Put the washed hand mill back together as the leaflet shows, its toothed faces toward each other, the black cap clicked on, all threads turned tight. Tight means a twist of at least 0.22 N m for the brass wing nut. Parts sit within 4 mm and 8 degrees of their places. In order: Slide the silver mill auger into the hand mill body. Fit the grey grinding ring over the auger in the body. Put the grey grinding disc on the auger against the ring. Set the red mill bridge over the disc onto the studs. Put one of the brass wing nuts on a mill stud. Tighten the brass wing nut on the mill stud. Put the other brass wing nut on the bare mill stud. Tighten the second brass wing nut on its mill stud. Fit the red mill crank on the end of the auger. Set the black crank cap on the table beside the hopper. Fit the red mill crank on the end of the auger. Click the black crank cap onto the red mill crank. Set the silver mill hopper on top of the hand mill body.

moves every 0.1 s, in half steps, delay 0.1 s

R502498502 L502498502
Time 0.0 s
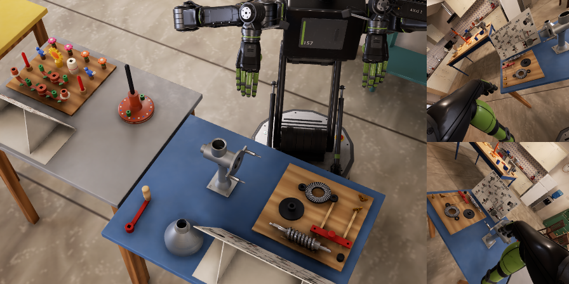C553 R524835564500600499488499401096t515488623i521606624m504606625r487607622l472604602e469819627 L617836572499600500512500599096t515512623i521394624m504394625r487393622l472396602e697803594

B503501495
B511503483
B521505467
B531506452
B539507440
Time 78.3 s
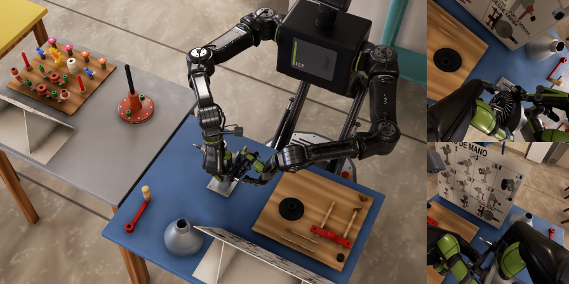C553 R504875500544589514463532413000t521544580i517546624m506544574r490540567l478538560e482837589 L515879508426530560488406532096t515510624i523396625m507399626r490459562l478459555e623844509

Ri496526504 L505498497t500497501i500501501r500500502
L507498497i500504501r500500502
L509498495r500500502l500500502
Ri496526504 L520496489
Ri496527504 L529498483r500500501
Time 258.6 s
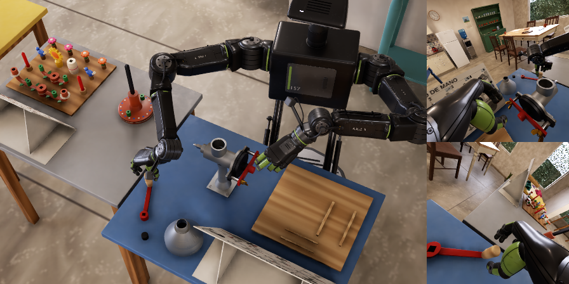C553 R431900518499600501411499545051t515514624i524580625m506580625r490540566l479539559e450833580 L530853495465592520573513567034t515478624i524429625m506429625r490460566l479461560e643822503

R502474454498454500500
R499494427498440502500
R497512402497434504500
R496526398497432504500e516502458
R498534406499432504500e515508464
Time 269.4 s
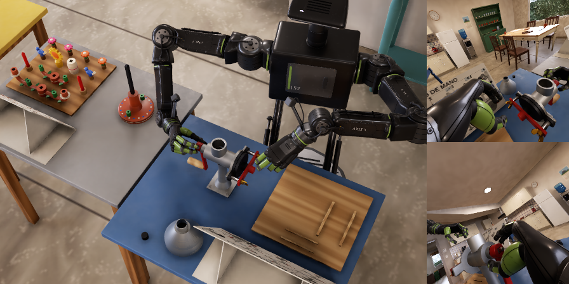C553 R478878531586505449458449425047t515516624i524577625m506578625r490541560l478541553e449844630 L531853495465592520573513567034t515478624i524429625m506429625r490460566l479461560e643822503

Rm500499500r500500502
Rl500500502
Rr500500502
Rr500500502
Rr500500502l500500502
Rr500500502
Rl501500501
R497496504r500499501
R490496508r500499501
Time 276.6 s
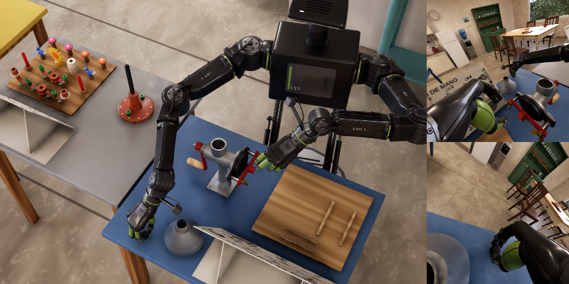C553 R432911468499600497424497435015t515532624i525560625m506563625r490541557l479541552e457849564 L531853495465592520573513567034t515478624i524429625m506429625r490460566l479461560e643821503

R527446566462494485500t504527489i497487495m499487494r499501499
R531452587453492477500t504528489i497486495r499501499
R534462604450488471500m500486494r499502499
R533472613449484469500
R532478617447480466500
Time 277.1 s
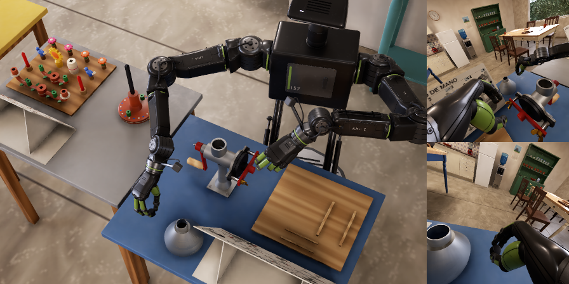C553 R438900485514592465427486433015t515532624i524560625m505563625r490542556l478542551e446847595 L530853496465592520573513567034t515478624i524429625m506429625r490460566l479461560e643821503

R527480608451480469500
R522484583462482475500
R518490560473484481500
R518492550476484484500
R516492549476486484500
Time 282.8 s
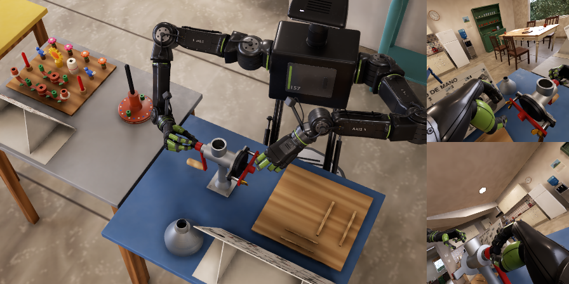C553 R472878535586499450454458422018t514530625i524561625m506565625r490543556l478542551e450843631 L530853495465592520573513567034t515478624i524429625m506429625r490460566l479461560e643822503

Rt501483500i500516500m500515500r500498504l501498502
Rt501479500i500523500m500521500r500499503l501498505
Ri500518500m500515500r500498507l500499504
Rt500492500m500506500r500500504l500499503
Rt500498500r500500504l500500502
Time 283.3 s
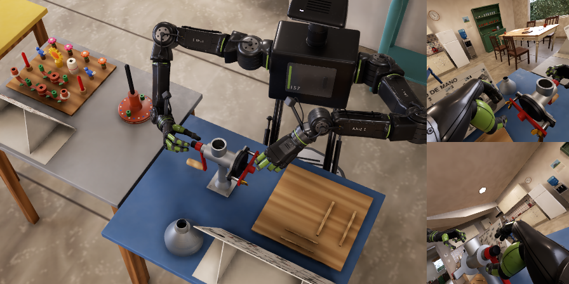C553 R471878535586499449454458422061t515509625i524584626m506585625r490541561l478540555e450843632 L530853495465592520573513567034t515478624i524429625m506429625r490460566l479461560e643822503

Rr500500502
Rr500500502l501500502
Rr500500502
Rl500500502
Rr500499501l500500502
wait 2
Ri499501500m500499500
Rt500495501i498506501m499488496
Rt500488500i495514500m499470481
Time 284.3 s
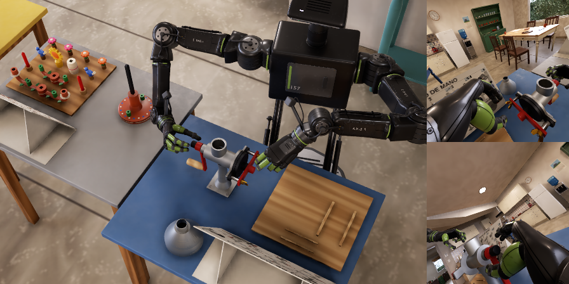C553 R471878535586499450454458422062t515508625i524585626m506585625r490540566l478539560e450843632 L530853495465592520573513567034t515478624i524429625m506429625r490460566l479461560e643822503

Rt500483499i494516499m500464463
Rt500485498i494512498m501474461
Ri496507498m501488473
hold
Rm500499493
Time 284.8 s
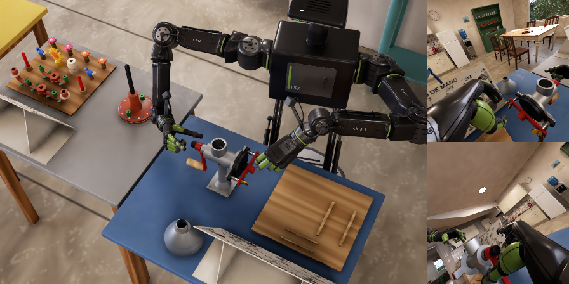C553 R471878535586499450454458422071t515489623i516605624m506544582r490540566l478539560e450843632 L530853495465592520573513567034t515478624i524429625m506429625r490460566l479461560e643822503

Rm500500495
R499496504t500516502i500488502
R493496507
R478494510498502500500t500514501i500488501
R462490509499504496500t500508500i500490500
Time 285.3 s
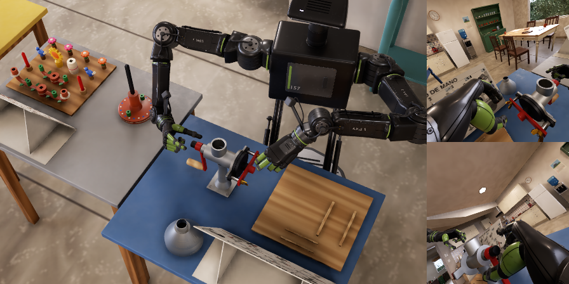C553 R470878535586499450454458422054t515500625i515596626m506543574r490540566l478539560e450843632 L530853495465592520573513567034t515478624i524429625m506429625r490460566l479461560e643822503

R448480497502508488500t500504500m500500499l501500499
R439466477506516479500i500498500m500501500l501500500
R434454458508522469500t500503500i500497500
R433446445509524461500t500514499i500486499m500500498r500500498l500500498
R430446439510524453500t500501500i500497500m500499500r501500500l500499500
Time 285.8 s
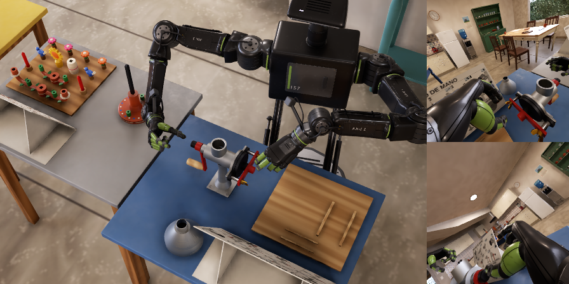C553 R455871531579488440440468427043t515508625i515587626m506544574r490540566l479539560e450842633 L530853496465592520573513567034t515478624i524429625m506429625r490460566l479461560e643822503

R428448438512524445500t500511499i500490499m500500498r500500498l500500499
R427456442513522439500t500493500i500507500m500500502r500500501l500500501
R429464445514520431500
R434474446515518426500
R442486449516514422500r500500501
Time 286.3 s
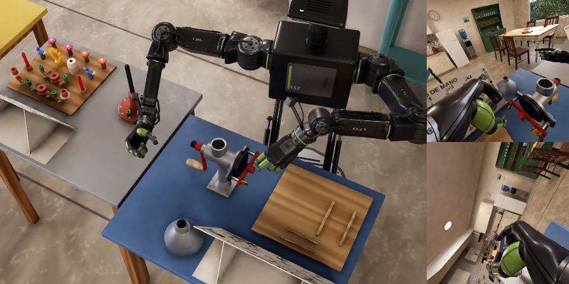C553 R432857513548459422421519441038t515510625i515583625m506544574r490540565l479539559e449843628 L530853495465592520573513567034t515478624i524429625m506429625r490460566l479461560e643822503

R454502451516510420500
R468514454515506417500
R481524456515504417500
R493530458516500420500
R507536461516498422500
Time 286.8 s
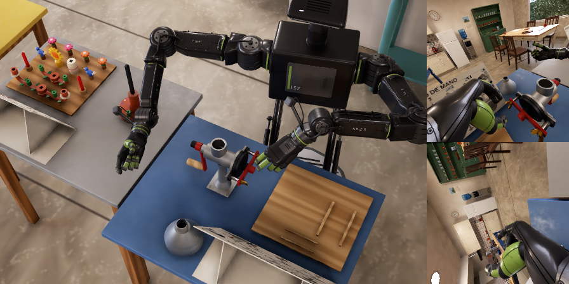C553 R420861500506450414455576453041t515508625i515585625m506544575r490540566l479539559e447843621 L530853495465592520573513567034t515478624i524429625m506429625r490460566l479461560e643822503

R518540465515496426500
R524536470513496437500
R520522481507496459500
R514510490504498476500
R513508494503498482500e501506494
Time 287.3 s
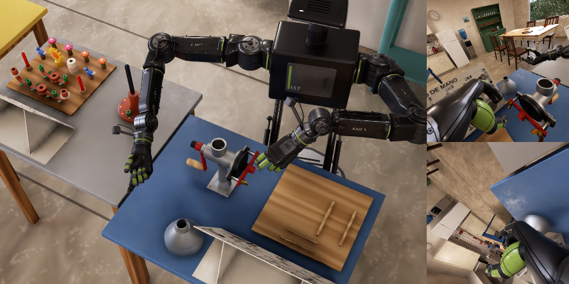C553 R423870492484462409502592461041t515508625i515585625m506544575r490540566l479539559e446844616 L530853495465592520573513567034t515478624i524429625m506429625r490460566l479461560e643822503

R513506494503498484500e501514496 Le500492500
R513506494503498484500e503512496
R513508494505498483500
R514508492503498484500
R514504492502498486500
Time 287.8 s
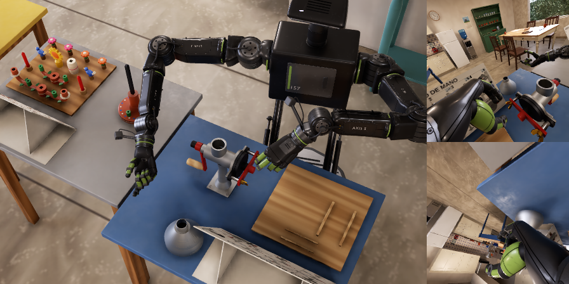C553 R425873490480468407519591465041t515508625i515585625m506544575r490540566l479539559e446846614 L530853495465592520573513567034t515478624i524429625m506429625r490460566l479461560e643821504

R515506495503498484500
R526512488505496470500
R548530480512492445500
R568538473515488427500
R576538473518486422500
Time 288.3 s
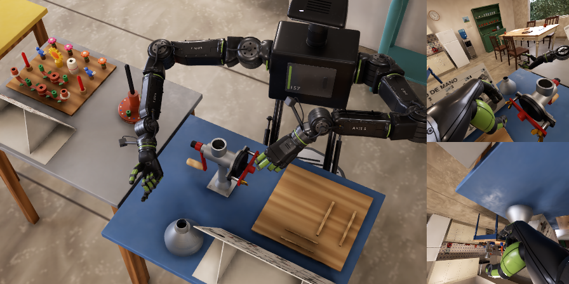C553 R433880486476482405550582472041t515508625i515585625m506544575r490540566l479539559e446849609 L530853496465592520573513567034t515478624i524429625m506429625r490460566l479461560e643821503

R581532476518484422500
R585528481516484422500
R584522484516484424500
R581516488517484428500
R569510490513486439500
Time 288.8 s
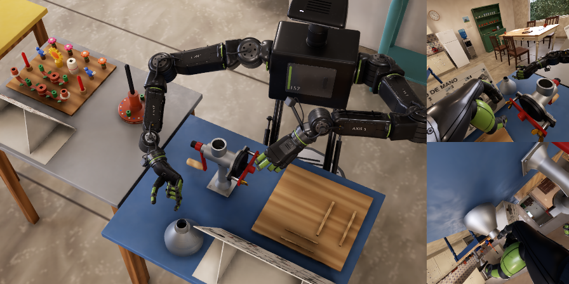C553 R455889480488512401595529492041t515508625i515585625m506544575r490540566l479539559e447857600 L530853495465592520573513567034t515478624i524429625m506429625r490460566l479461560e643821504

R550506495510490457500
R529502499505494474500
R512498500
hold
hold
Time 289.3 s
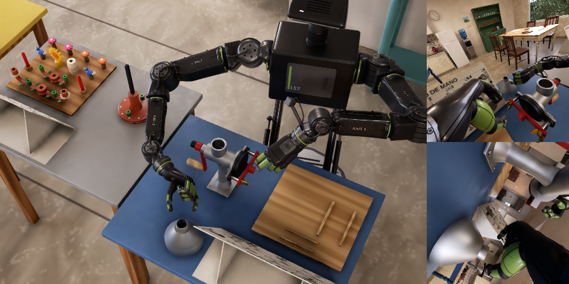C553 R464891478499520402600501500041t515508625i515585625m506544575r490540566l479539559e448861597 L530853495465592520573513567034t515478624i524429625m506429625r490460566l479461560e643821504

R501504494
R501512484500498500500
R499518471
R498522463502498500500
R499518461
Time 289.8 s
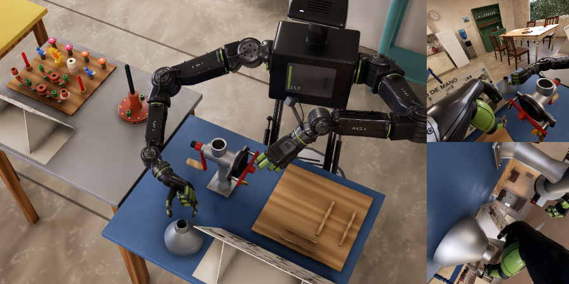C553 R463895474500520402600501501041t515508625i515585625m506544575r490540566l479539559e449863593 L530853495465592520573513567034t515478624i524429625m506429625r490460566l479461560e643821504

R502512468
R502504476
R502500486
hold
R502498500
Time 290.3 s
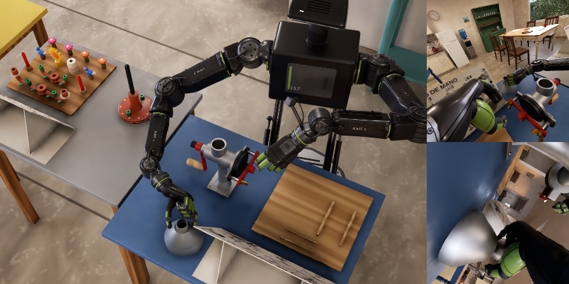C553 R463898467501521402600501501041t515508625i515585625m506544575r490540566l479539559e452866584 L530853495465592520573513567034t515478624i524429625m506429625r490460566l479461560e643821504

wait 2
Rt500504500i500495500
hold
Rt500504500i500495500
Rt500503500i500495500
Rt500503500i500495500
Rt500503500i500495500
Rt500504500i500501500
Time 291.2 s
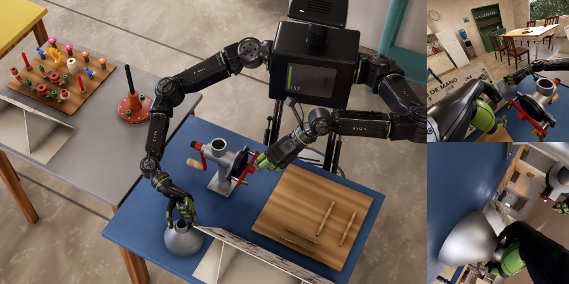C553 R463898467501521402600501501031t515514625i515576625m506544575r490540566l479539559e452866583 L531853495465592520573513567034t515478624i524429625m506429625r490460566l479461560e643821504

Rt500504500
Rt500504500
Rt500505500
Rt500505500
Rt500501500
Rt501510498i501489499m500500498r500500499l500500499
Rt502522494i502477495m500500497r500500497l501500497
Rt503530490i504469491m500500497
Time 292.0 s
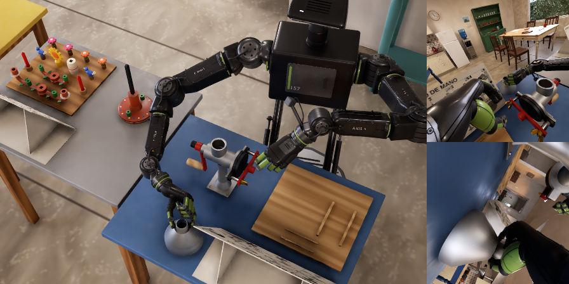C553 R463898467501521402600501501019t515524624i515573625m506544573r490540565l479539558e452866584 L530853495465592520573513567034t515478624i524429625m506429625r490460566l479461560e643821504

Rt503524492i503476493m500500497r500500497l501501497
Rt502516496i502483496m500500497r500500497l501500497
Rt501517496i501481496m500500497r500500497l500500498
Rt501515496i501483496m500500497r500500497l500500498
Rt501512498i501487498m500500497r500501497l500500498
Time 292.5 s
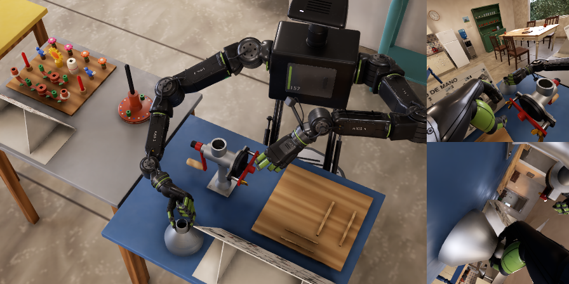C553 R463898467501521402600501501018t514525624i515573625m506544569r490540561l479539555e452866584 L530853495465592520573513567034t515478624i524429625m506429625r490460566l479461560e643821504

R502492502m500500497l500501498
R501484504m500500497r500501498l500501498
R502470511t502513497m500500497r500501498
R503454519t501515496i502487497m500501498l500501499
R499438530r499501499
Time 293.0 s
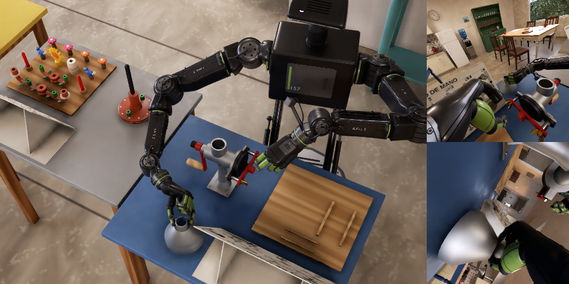C553 R463893469501521402600501501019t516524624i515573625m506544564r490541557l479541552e451864587 L530853495465592520573513567034t515478624i524429625m506429625r490460566l479461560e643821504

R496428544498502500500t500517495i502483496m500501499r499501499l500501499
R494424556500506500500t500520494i502480495r499501499
R494424566500508500500t501523493i503477494r500501499
R493428574500510500500t501525492i503475493
R494436578500510500500t502528490i504472491
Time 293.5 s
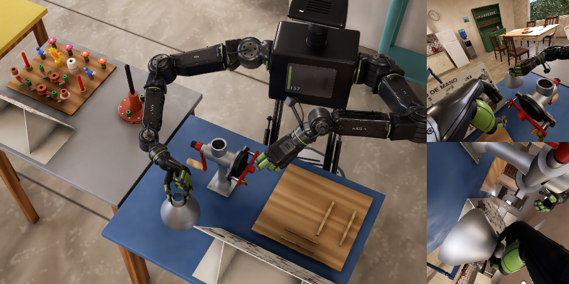C553 R461876482496521402600501496019t515525624i516572625m506545563r490542556l478542551e447854600 L530853495465592520573513567034t515478624i524429625m506429625r490460566l479461560e643821504

R494442580500508500500
R495450576498506500500
R498462559498504500500
R499476538500502500500
R501488518
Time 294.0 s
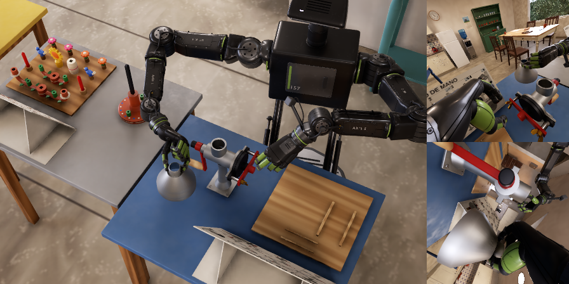C553 R459864500489521403599501489018t515526624i517572625m506545563r490543556l478542551e447841621 L531853496465592520573513567034t515478624i524429625m506429625r490460566l479461560e643821503

hold
hold
hold
hold
R505496497 L506496499 B499500499
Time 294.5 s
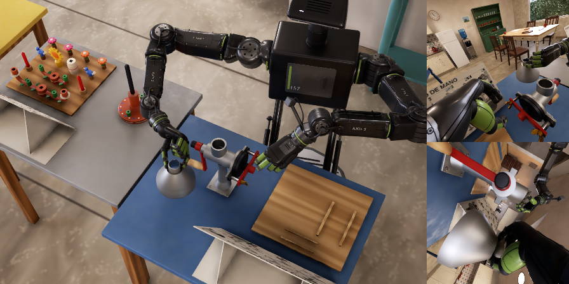C553 R459863501489521403599501489018t515526624i517572625m506545563r490543556l478542551e448839623 L530853495465592520573513567034t515478624i524429625m506429625r490460566l479461560e643821503

R506496489 L507498493 B498500496
R509496481500498500500 L510498488500496502500 B496501493
R510496475500496500500 L513498486 B494501490
R514494468498494502500 L518498481500496500500 B492501488
R517494462498494502500 L518496477500494500500 B491501485
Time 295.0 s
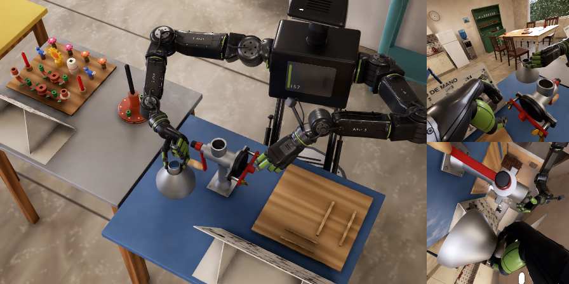C553 R459863501489521403599501489018t515526624i517572625m506545563r490543556l478542551e448842623 L531853495465591521573513567034t515478624i524429625m506429625r490460566l479461560e643821504

R518496454500494500500 L519496473500492500500 B489502483
R519496449500492500500 L522498467500492500500 B488502481
R522496443500492500500 L525498464500492500500 B487502480
R523496441500492500500t504527491 L525496462498492500500 B487502479
R525496439500492500500e500516433 L525498462498492500500 B486503478
